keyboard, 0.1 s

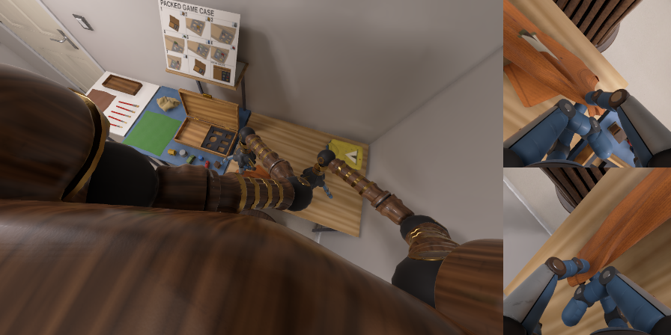R 323 996 239, -11 94 -33, 31 35 88, 2, tips 0 -8 177, -26 0 114, 0 14 180, -145 0 158. L -54 977 356, -11 94 -33, -31 -35 -89, 2, tips 0 9 177, -26 0 114, 1 -13 179, -140 0 160. Base. Head 18 69. Camera 1128, 0 93 36, 100 0 0

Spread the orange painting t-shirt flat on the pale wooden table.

R> d1 f4 w4 x2 L> d1 f5 w4 x2
